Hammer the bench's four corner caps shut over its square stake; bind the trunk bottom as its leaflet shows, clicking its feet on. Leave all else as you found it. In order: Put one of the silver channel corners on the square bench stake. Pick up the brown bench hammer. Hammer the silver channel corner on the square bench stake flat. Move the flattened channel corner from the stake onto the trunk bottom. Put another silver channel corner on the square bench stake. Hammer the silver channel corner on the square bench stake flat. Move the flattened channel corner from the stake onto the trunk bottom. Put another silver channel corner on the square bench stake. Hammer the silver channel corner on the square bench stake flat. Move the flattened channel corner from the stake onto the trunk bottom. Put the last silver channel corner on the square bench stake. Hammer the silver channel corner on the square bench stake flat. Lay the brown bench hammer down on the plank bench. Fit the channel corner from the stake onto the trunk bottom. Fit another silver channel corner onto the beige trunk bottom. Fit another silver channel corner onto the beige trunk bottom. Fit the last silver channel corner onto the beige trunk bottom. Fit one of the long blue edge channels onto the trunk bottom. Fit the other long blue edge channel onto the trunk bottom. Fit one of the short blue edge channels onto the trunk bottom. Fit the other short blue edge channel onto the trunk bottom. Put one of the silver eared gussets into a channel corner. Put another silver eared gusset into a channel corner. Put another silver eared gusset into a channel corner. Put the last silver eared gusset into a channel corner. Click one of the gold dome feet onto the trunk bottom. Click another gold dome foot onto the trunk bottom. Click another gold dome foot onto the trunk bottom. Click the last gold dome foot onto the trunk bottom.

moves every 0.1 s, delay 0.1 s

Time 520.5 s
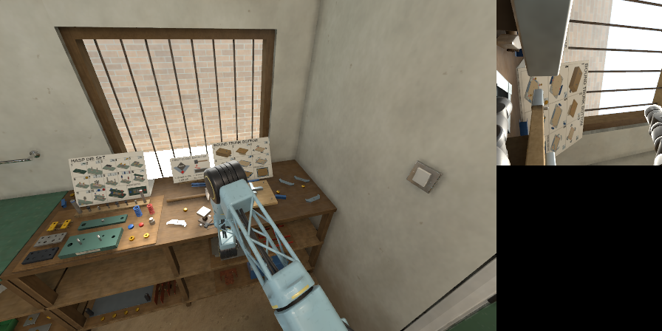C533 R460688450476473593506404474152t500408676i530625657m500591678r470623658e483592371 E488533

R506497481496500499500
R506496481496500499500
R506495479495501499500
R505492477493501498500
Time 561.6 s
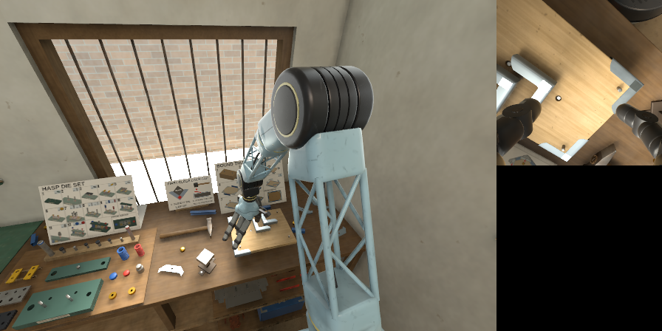C533 R504677397500600500426500432089t500443676i530625657m500555678r470623658e528520326 E488533

R531502509500530500500
R529503508500526500500
R523506507500520500500
R513512504500512499500
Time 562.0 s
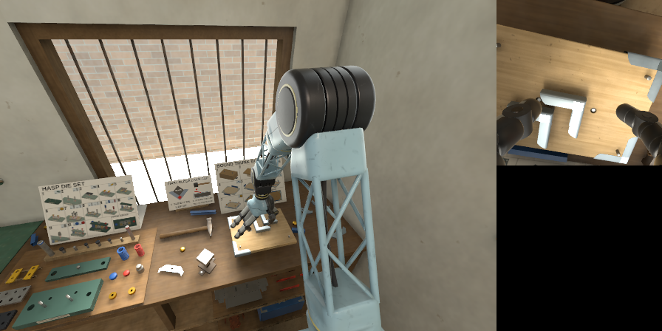C533 R516678401499600500405499468089t500443676i530625657m500555678r470623658e530521328 E488533

R505513502500506499500e493505509
R502508500e494503504
hold
hold
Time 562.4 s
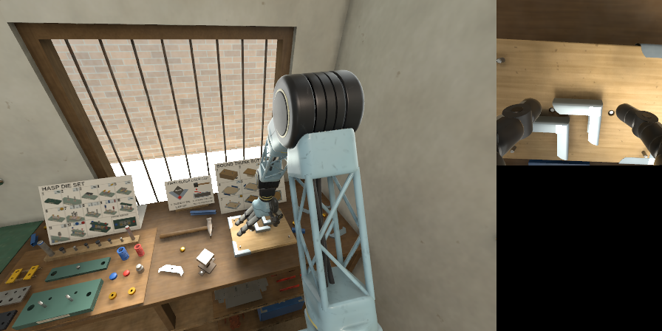C533 R519682402500600500403500476089t500443676i530625657m500555678r470623658e528523330 E488533

hold
hold
R499509504
R498518508
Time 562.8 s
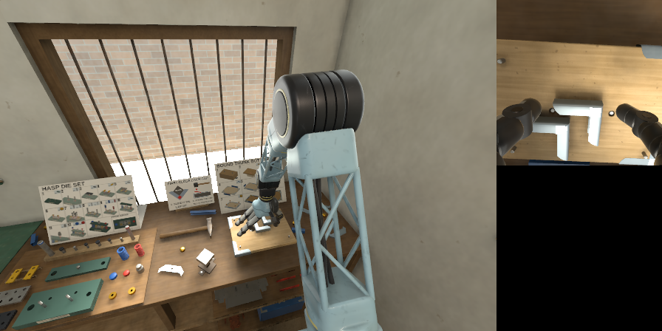C533 R519683403500600500403500475089t500443676i530625657m500555678r470623658e528523332 E488533

R498522509
R498517505
R499513501
R500511501
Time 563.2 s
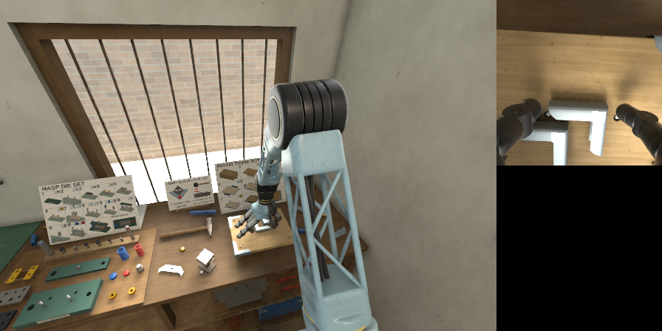C533 R518690405500600499403500475089t500443676i530625657m500555678r470623658e526527337 E488533

R500508500
Rt500501500m500498500
Rt500505500m500495500
Rt500508500m500492500
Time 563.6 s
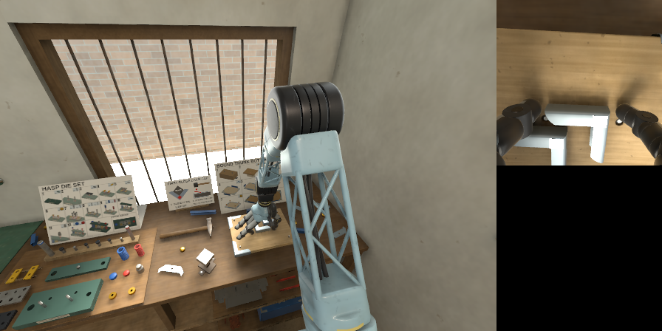C533 R518693405500600500403500475088t500443676i530625657m500554678r470623658e526529339 E488533

Rt500511500m500489500
Rt500502500i500499501m500495500r500501499
Rt500504499i500494505m500492499r500498502
R501500500t500505499i500493506m500490499r500495504
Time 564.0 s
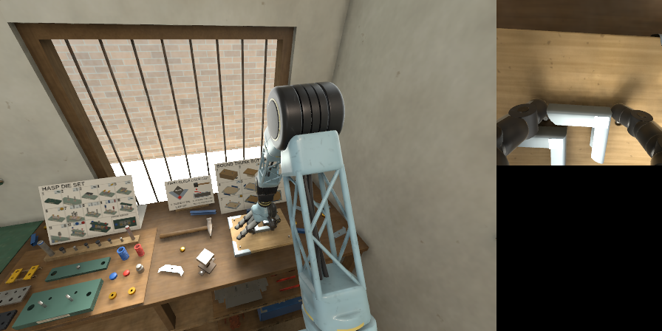C533 R518692405500600500403500475074t500450676i530623658m500547678r470623659e526529339 E488533

R501495500t500507499i500492506m500489499r500493506
R500490500t500508499i500492506m500488499r500492506
R500485500t500509499i500492506m500488499r500494504
R499483500i500492505m500488499r500495504
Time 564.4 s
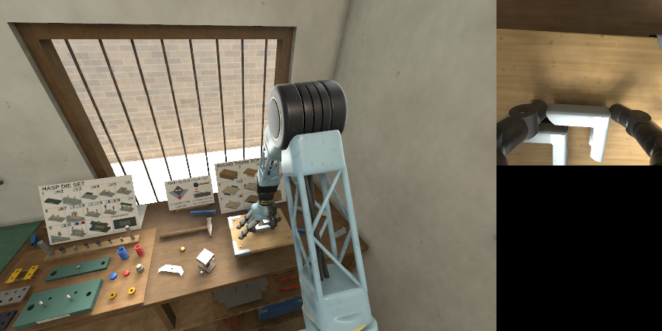C533 R518690405500600500403500475071t500451676i530614665m500546678r470614666e527528338 E488533

R498475500i500492505r500493505
R497469499i500492505r500493505
R498464500i500492505r500497502
R499464500500500500500i500492504r500501499
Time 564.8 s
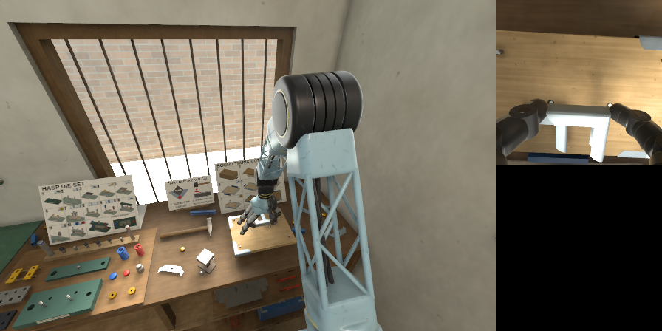C533 R517679405500600500403500475071t500451676i530605671m500546678r470606671e528523331 E488533

R501464500i500493504
R502465499i500494503
R504466499500502500500e503489478
R506467499500505500500
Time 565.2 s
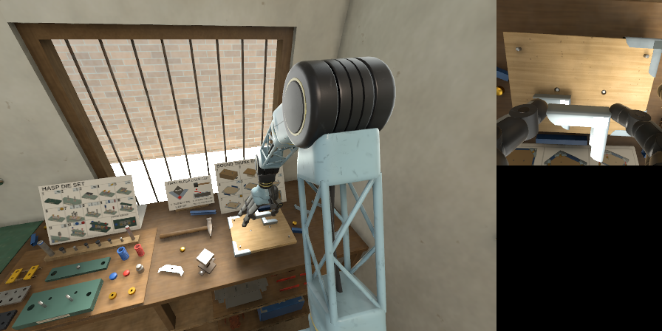C533 R518663404500600501403500476071t500451676i530596676m500546678r470604673e531517319 E488533

R506471499500514500500
R508476500499523500500
R509479499499531500500
R510479498499535499500
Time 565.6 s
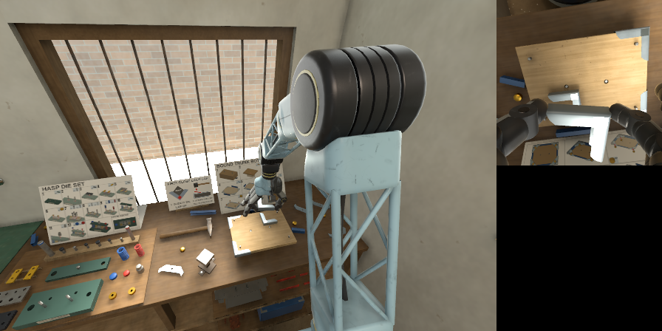C533 R520653404500600500400500499071t500451676i530595676m500546678r470603673e532514313 E488533

R511480497500536499500
R513483498500536500500
R514486498500536500500
R515488497500537500500
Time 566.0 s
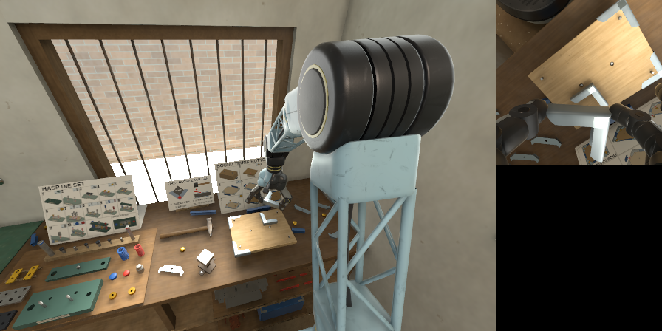C533 R526645403500600500413500549071t500451676i530595676m500546678r470603673e533512307 E488533

R515490497500536499500
R516491497500536499500
R517493497500536500500
R517495497500536500500
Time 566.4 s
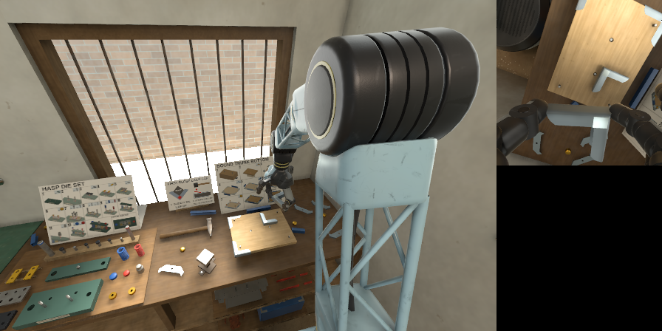C533 R532641402500600500450500586071t500451676i530595676m500546678r470603673e534511304 E488533

R517497497500536500500
R516498497500536500500
R516500496500536500500
R517500496500536499500
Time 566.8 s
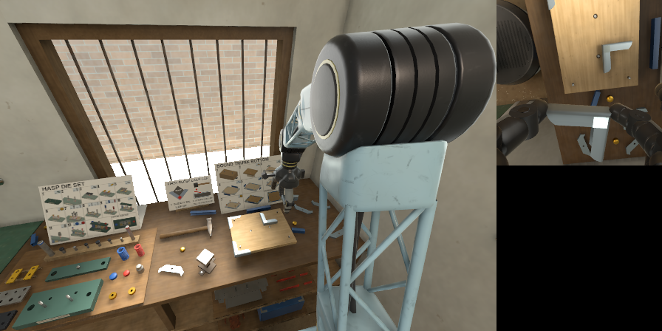C533 R539640401500600500500500600071t500451676i530595676m500546678r470603673e535510302 E488533

R516501497500536499500
R516502497500536500500
R516504497500536500500e495501502
R515506497500536500500
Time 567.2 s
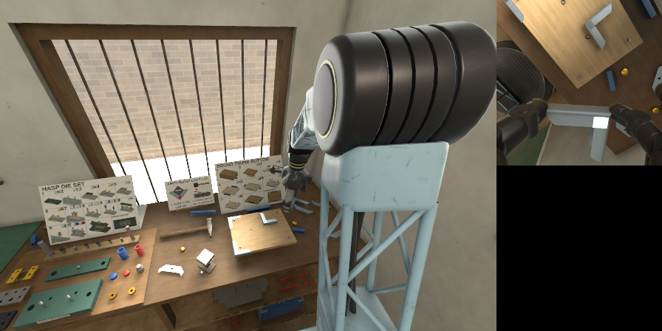C533 R547641399500600500555500583071t500451676i530595676m500546678r470603673e534511302 E488533

R513508497500536499500
R514509497500536499500
R513510497500536500500
R511511497500536500500
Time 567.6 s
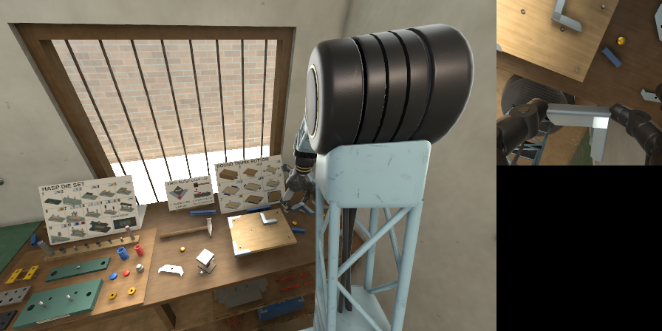C533 R552645398500600500590500544071t500451676i530595676m500546678r470603673e532511304 E488533

R511513498500536499500
R510514499501536499500
R509515498501536499500
R508516498500536500500
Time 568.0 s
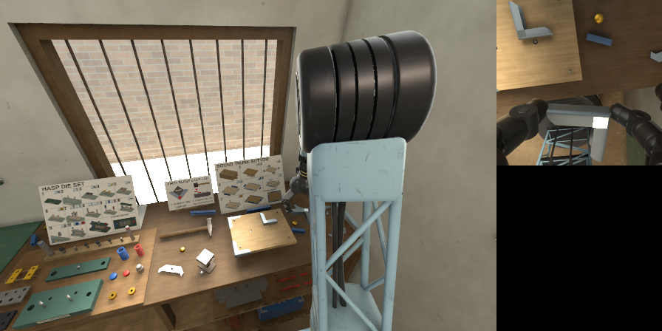C533 R556650398500600500600500500071t500451676i530595676m500546678r470603673e530513307 E488533

R508517498500536500500
R507517499500536500500
R506518498501536499500
R506519499501536499500
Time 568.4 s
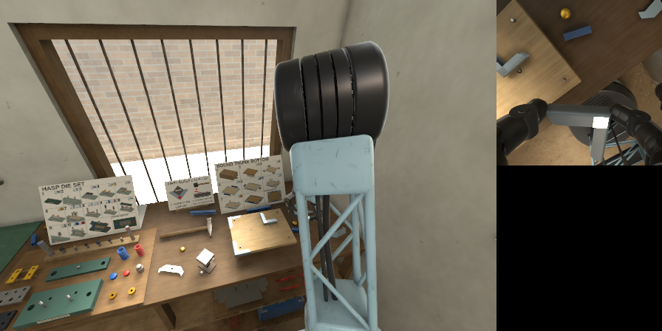C533 R559658397500600500583500444071t500451676i530595676m500546678r470603673e524516315 E488533

R505521499500536499500e479513520
R505522499500536500500e478515522
R504523499500534500500e481515522
R505524499501531500500
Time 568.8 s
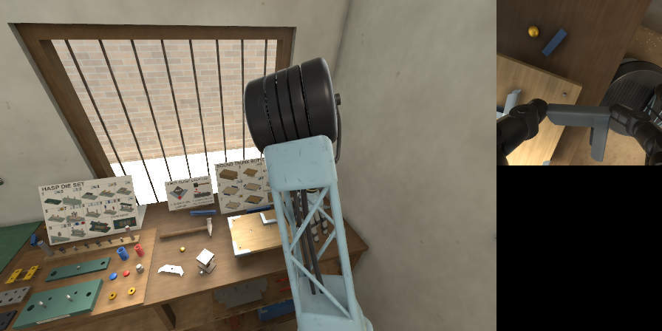C533 R561666397500600500550500413071t500451676i530595676m500546678r470603673e518520321 E488533

R504527499500521499500
R503530499500511499500
R502533499
R503534499
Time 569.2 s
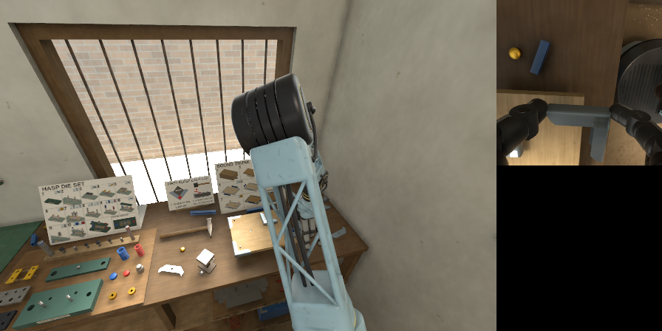C533 R563679396501600500525499403071t500451676i530595676m500546678r470603673e512528333 E488533

R502535500
R501534500
R500531499
R500525499
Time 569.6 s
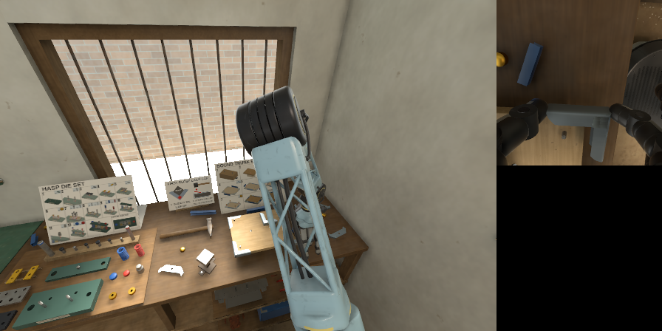C533 R563694396501600500525499403071t500451676i530595676m500546678r470603673e513535343 E488533

R500515500
hold
hold
hold
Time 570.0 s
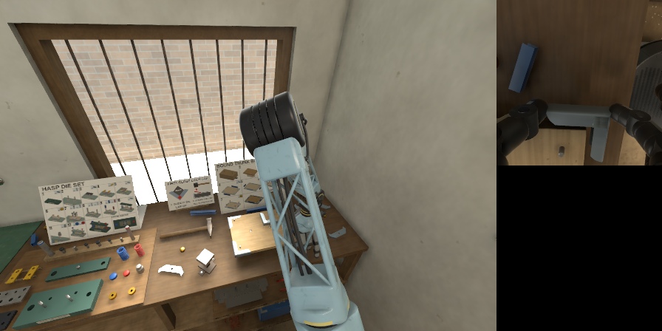C533 R563697397501600500525500403071t500451676i530595676m500546678r470603673e514537346 E488533

hold
R500500500500500501500
R499500501
R497501504499499502500
R495501506498498502500
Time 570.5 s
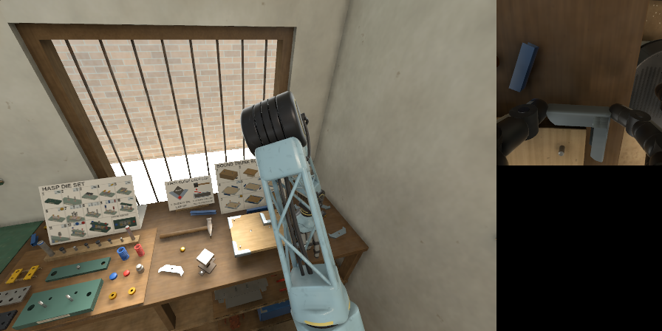C533 R563698397500600500525500403071t500451676i530595676m500546678r470603673e515537346 E488533

R496501507499499502500
R496500507
R496499506
R496500507
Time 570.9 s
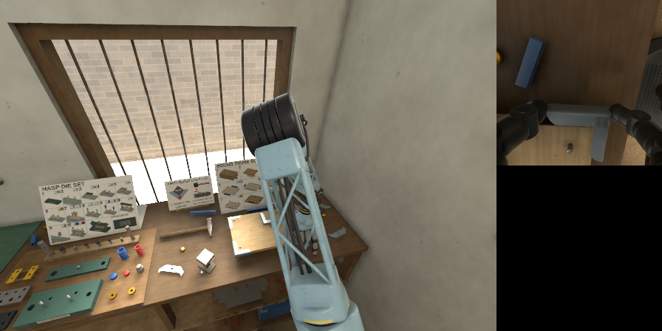C533 R561698400497600498526499404071t500451676i530595676m500546678r470603673e514538348 E488533

R496500507
R497500505
hold
Rt500504500m500493499r500502499
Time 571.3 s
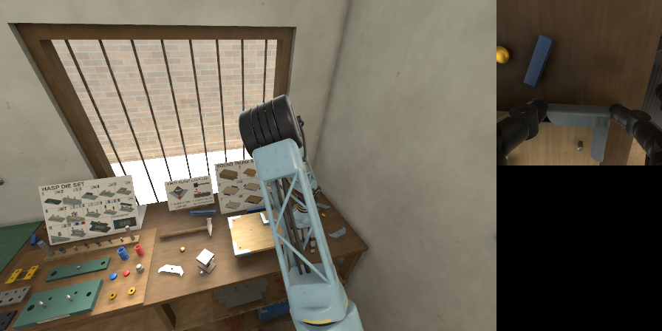C533 R560698402497600498526499404071t500452676i530595676m500546678r470603673e514539348 E488533

R500500500t500499500m500499500r500501500
Rm500501500
Rt500499500
Rt500499500m500501500r500499501
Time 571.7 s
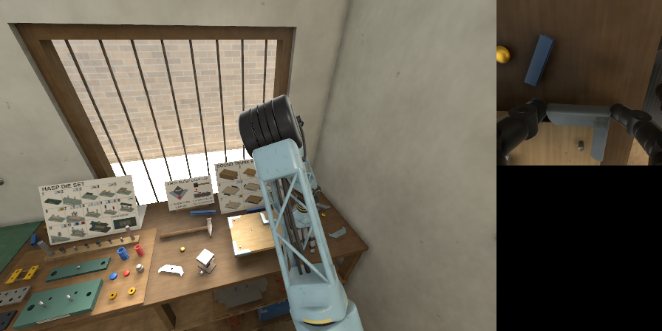C533 R559698402497600499526499404074t500450676i530595676m500548678r470604673e514539348 E488533

Rt500498500i500502499m500501500r500501499
Rt500495500i500505497m500505500r500503498
Rt500490500i500516491m500508500r500512492
Rt500489500i500517490r500514490
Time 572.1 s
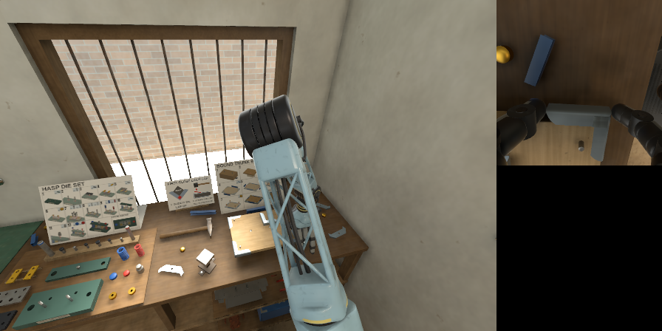C533 R559698402497600499526499404080t500448676i530598674m500550678r470605672e514539348 E488533

Rt500490500i500516490r500511492
Rt500493500i500514490m500502500r500506495
Ri500511492
Rt500498500i500507494r500505496
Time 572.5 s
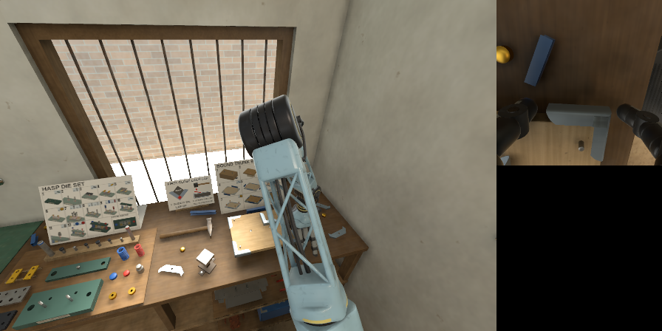C533 R559698402497600499526499404096t500437676i530619662m500556678r470617664e514539348 E488533

Rt500500499i500503497r500505496
Rt500501500i500502498r500505496
Rt500502500i500505496r500505495
Rt500502500
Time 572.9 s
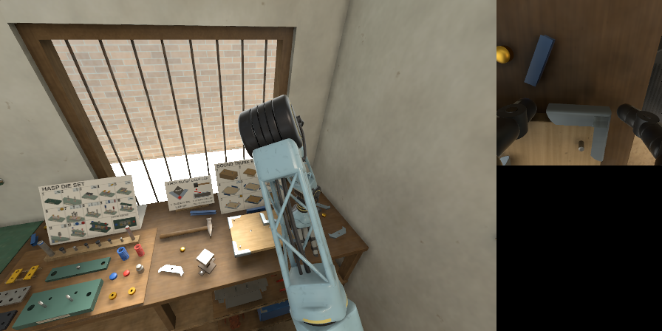C533 R559698402497600499526499404096t500437676i530622659m500556678r470621660e514539348 E488533

R504500501500500499500t500503500i500502498r500504496
R510500502501501498500t500503500r500503497
R511500507501502498500t500504500m500499500r500504496
R505500515i500499501m500495500r500504497
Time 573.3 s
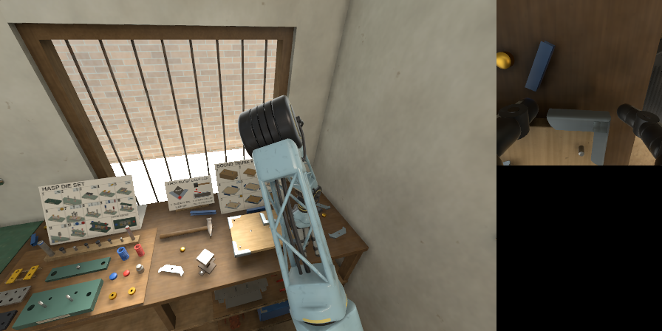C533 R562698403499600499525500403093t500440676i530624657m500556678r470620661e514539349 E488533

R498500519t500501500i500500499m500499500r500505496
R494500517t500501500i500500499m500498500
R492499510i500501499m500502500
R490499505
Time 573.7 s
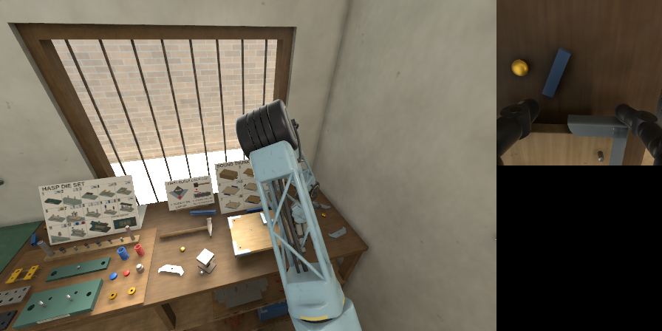C533 R561698409499600499524499403089t500441676i530624657m500554678r470623658e512542351 E488533

R490500500
R493500499501500500500
R496500499r500502498
hold
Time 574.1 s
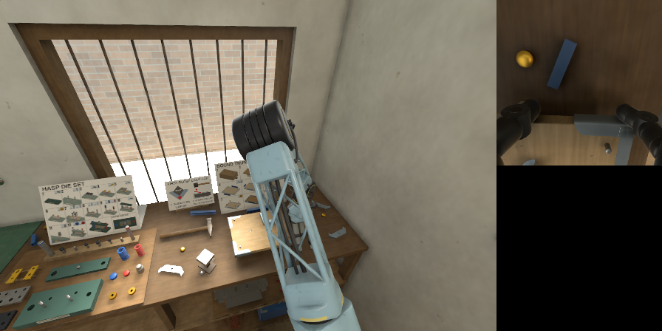C533 R558698410500600500524500403090t500442675i530625657m500555678r470623658e510542350 E488533

R501498500
R504494501
R506489501
R505486501
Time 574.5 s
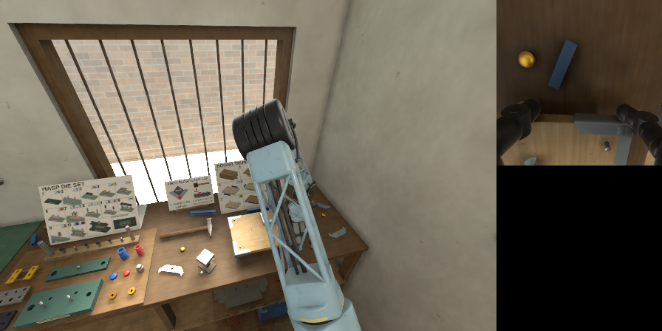C533 R559696410500600500525500403090t500442675i530625657m500555678r470623659e511541349 E488533

R503484501
R502484501
R502488500
R501494500
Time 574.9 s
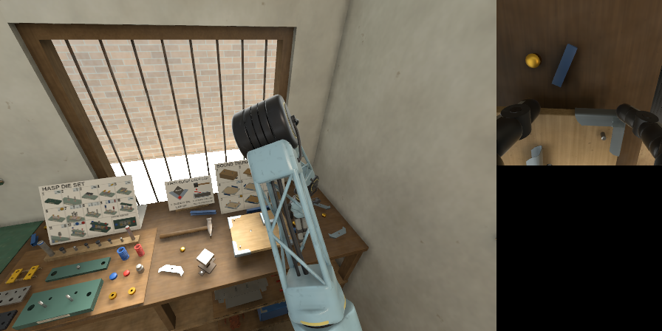C533 R560689410499600500525500403090t500442675i530625657m500555678r470623659e511538346 E488533

hold
hold
hold
R500489500t500501500
R498479501
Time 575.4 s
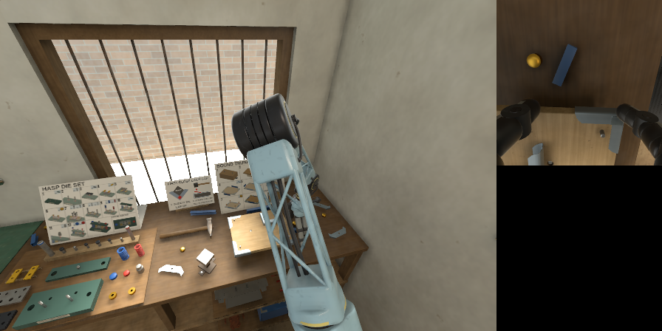C533 R560689410499600500525500403090t500442675i530625657m500555678r470623659e510537345 E488533

R484474505
R469478511
R455486516
R449493518
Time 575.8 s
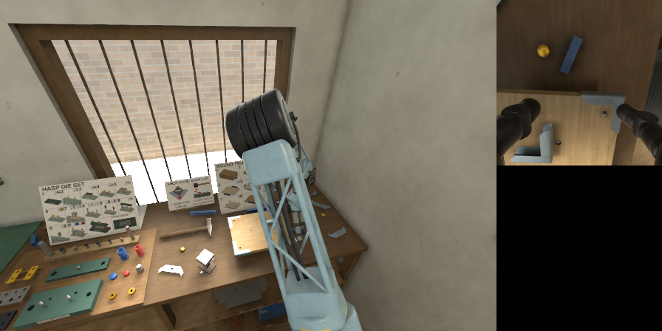C533 R554680412499600500525500403090t500442675i530625657m500555678r470623659e507534339 E488533

R447498519
R447500519
R452503517500500500500
R459505515
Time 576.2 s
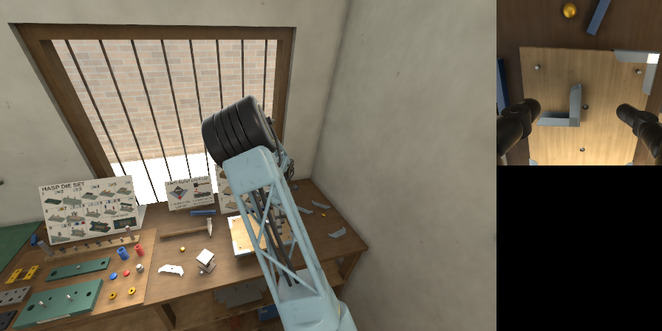C533 R530678420500600500524500403090t500442675i530625657m500555678r470623659e494538336 E488533

R474511509
R488514504
R498511501
hold
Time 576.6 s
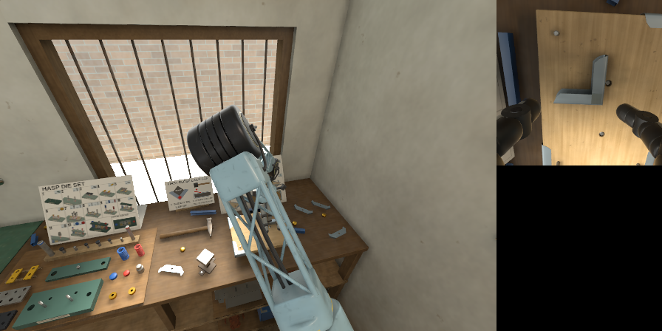C533 R520682423500600500524500403090t500442675i530625657m500555678r470623659e490542338 E488533

hold
hold
R496509499
R492517497
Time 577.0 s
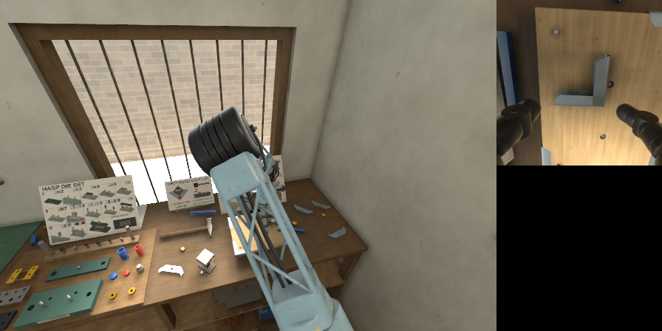C533 R520683423500600500524500403090t500442675i530625657m500555678r470623659e490542338 E488533

R492519497
R495515498
R499513499
R500512500
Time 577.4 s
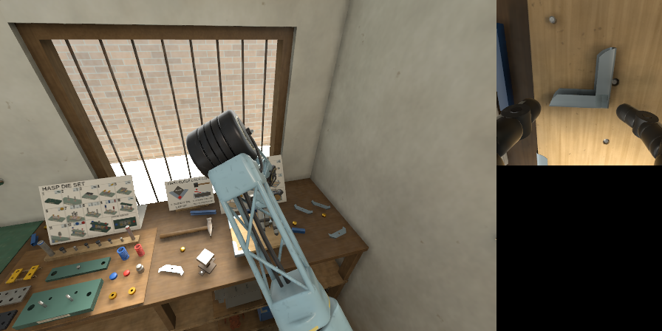C533 R517690423500600500524500403090t500442675i530625657m500555678r470623659e488545341 E488533

R500507500
Rt500502500m500498500r500502498
R500500499t500506500m500495500
Rt500509500m500491500
